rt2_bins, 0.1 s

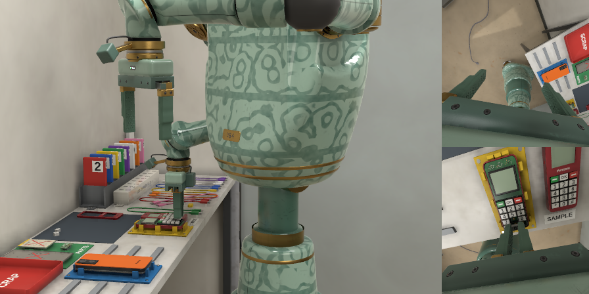R 78 -313 51, 1 0 -100, -74 -67 0, 13. L 441 135 360, 0 0 -100, 0 -100 0, 110. Base. Camera 1001 1070 503, -60 -78 -16, -79 61 0

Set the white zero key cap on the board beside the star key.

0 128 128 125 128 128 128 234 128 128 128 128 128 128 0 128 128 128
